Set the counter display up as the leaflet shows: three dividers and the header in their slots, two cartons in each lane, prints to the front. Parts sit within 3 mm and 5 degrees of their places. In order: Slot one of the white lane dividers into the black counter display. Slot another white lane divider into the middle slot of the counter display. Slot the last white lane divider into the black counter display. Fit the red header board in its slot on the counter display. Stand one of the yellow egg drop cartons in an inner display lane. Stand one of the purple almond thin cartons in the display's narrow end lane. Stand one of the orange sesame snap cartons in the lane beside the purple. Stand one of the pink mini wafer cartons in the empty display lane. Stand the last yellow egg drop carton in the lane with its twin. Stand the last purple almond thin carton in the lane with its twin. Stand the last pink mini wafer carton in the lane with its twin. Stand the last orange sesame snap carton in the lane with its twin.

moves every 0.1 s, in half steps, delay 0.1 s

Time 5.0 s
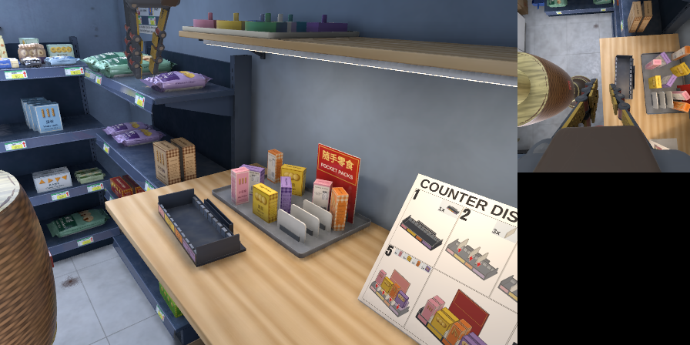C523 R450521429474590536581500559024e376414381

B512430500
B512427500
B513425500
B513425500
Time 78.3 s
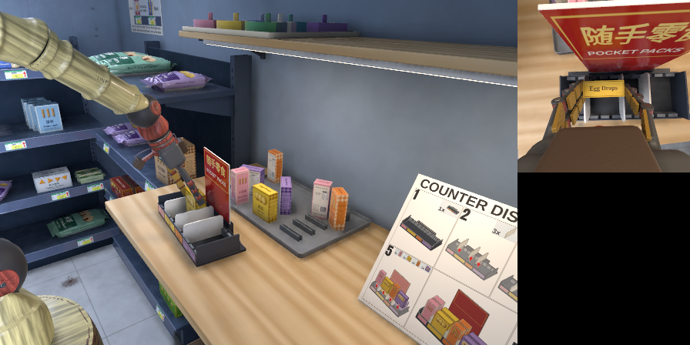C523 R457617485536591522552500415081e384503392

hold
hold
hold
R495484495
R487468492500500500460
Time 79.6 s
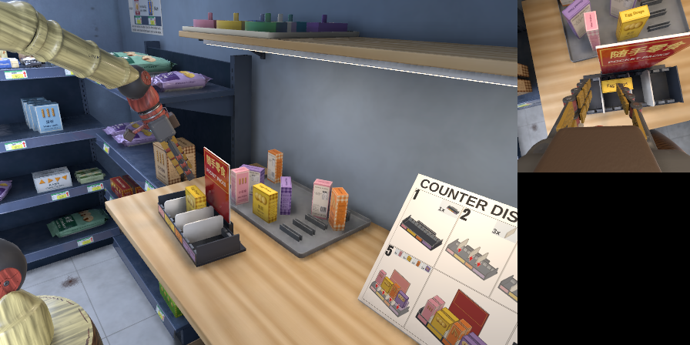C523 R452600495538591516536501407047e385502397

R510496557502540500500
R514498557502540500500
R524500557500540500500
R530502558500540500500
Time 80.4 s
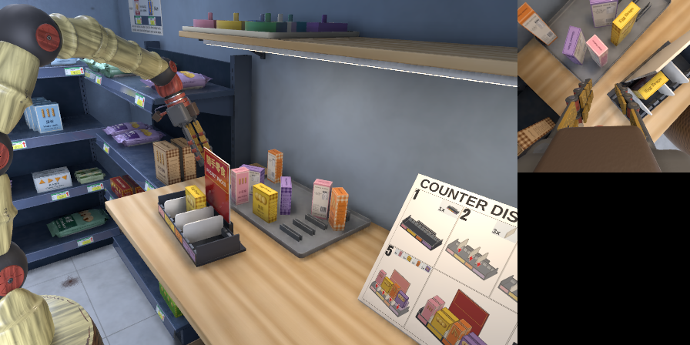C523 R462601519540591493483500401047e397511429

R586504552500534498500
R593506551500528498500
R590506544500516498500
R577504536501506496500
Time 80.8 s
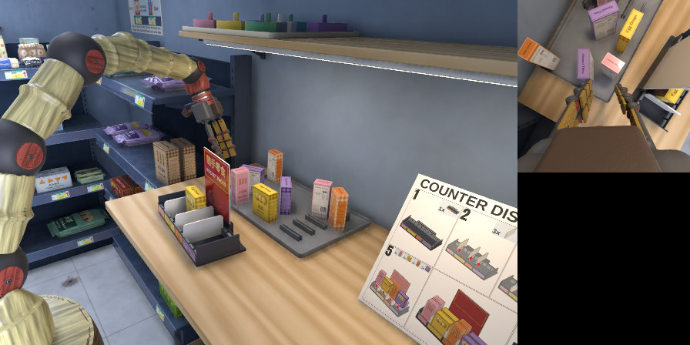C523 R481603532536591482457499410047e412527451

R555500524
R534496514
R515496505
R504496501502498498500
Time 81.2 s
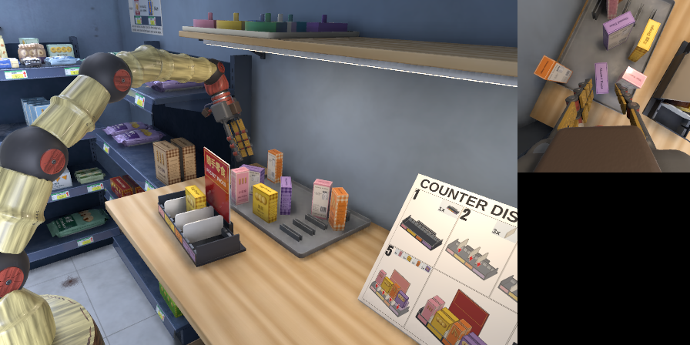C523 R491604537537591481456499410047e416533456

R500496498
hold
R501498496
R505508495
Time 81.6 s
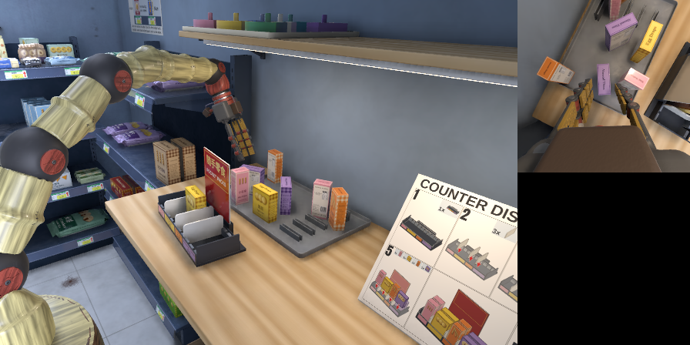C523 R492604537538591482457500410047e417533456

R508518491
R514534488500498500500
R519544487
R521546485
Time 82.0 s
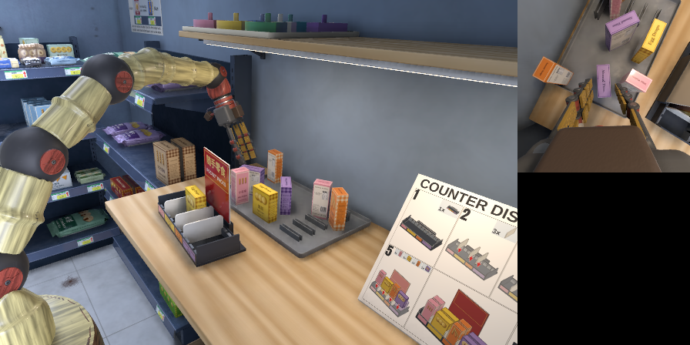C523 R493608536538591482457500410047e417533456

R519538487
R512526490
R507516493
hold
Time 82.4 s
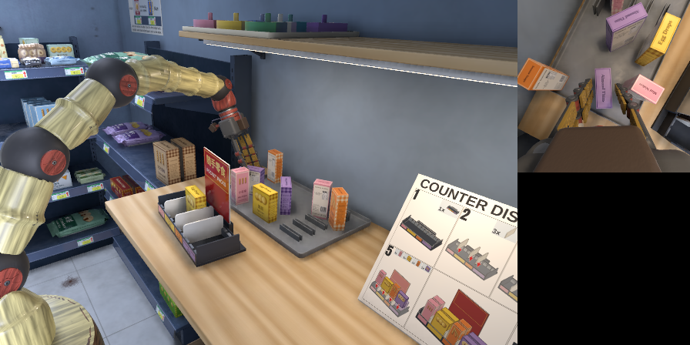C523 R497617534538591482458500409047e420535456

hold
R500496498500500500477
hold
hold
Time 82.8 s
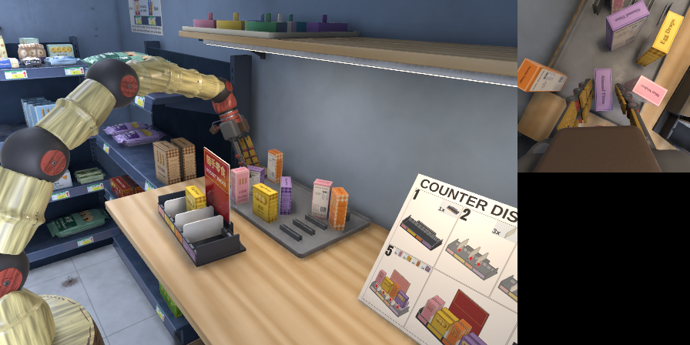C523 R498618534538591482458500409047e420535456

R499496496
hold
hold
hold
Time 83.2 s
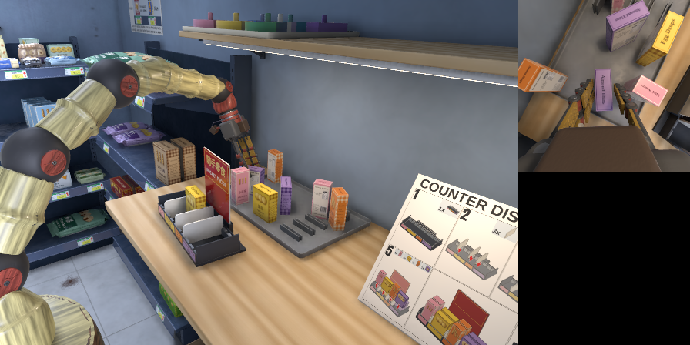C523 R497618534538591482458500409035e420535456

hold
hold
R500496498502500500491
hold
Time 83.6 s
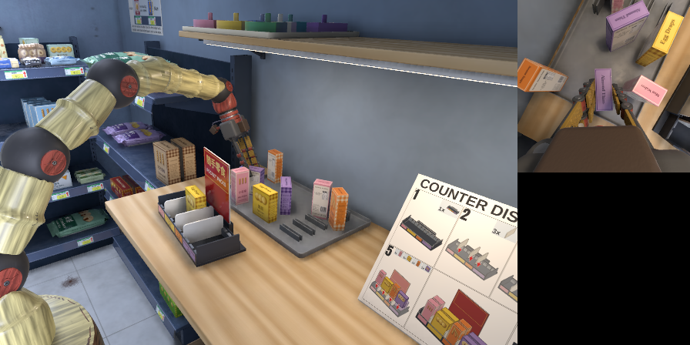C523 R498618534538591482458500409031e420535456

hold
R499498496
hold
hold
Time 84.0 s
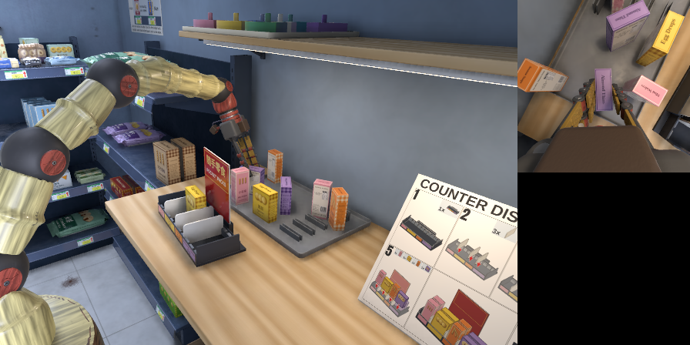C523 R497618534538591483458500409031e420535456

R501498496500500500500
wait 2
R501482496
R501466496
R503442492500500498500
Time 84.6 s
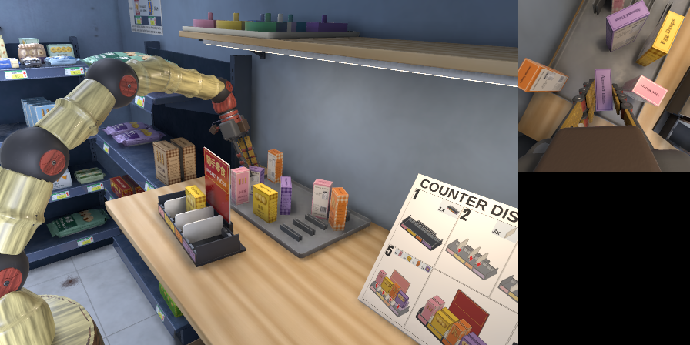C523 R498616534538591483458500409031e420534455

R509428485501498494500
R522418469504494487500
R533418449503486482500
R534428433501468482500
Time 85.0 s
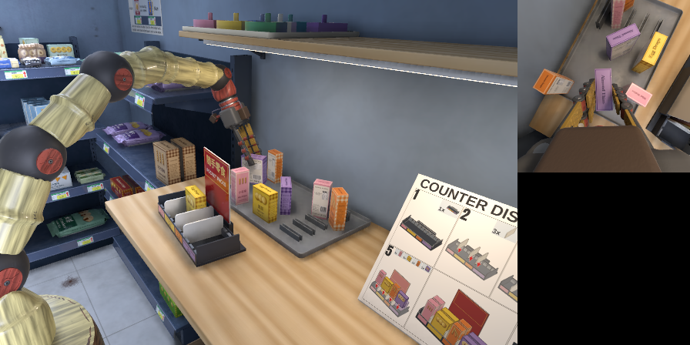C523 R501603530544589485461504408031e416526447

R529440426497454483500
R519456424494442489500
R513466425491438494500
R507476426490436498500
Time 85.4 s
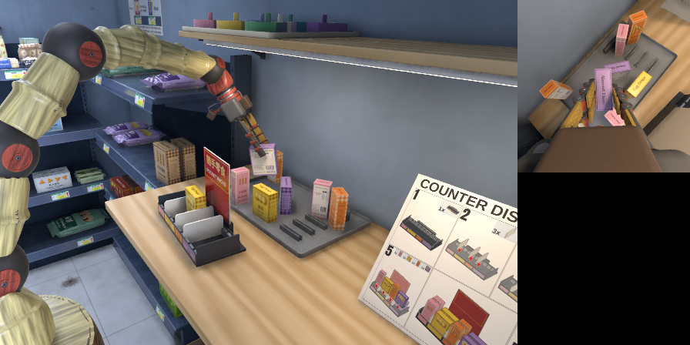C523 R506592516555583501495504400031e409513427

R503482425490438500500
R500486429489442502500
R498488433491446505500
R497492438491450505500
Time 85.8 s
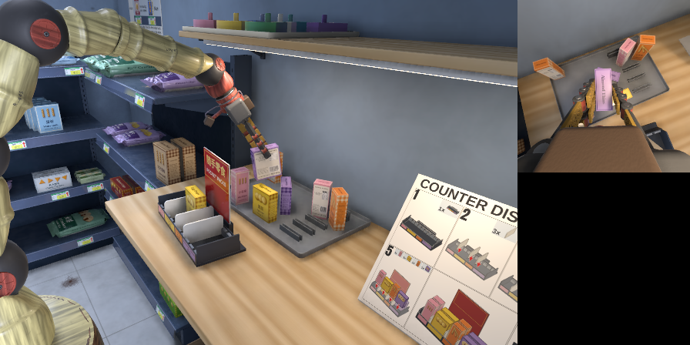C523 R507589501551584518537497407031e403506411

R496494440491454505500
R496496440493456505500
R494498440493456505500
R494500440493454505500
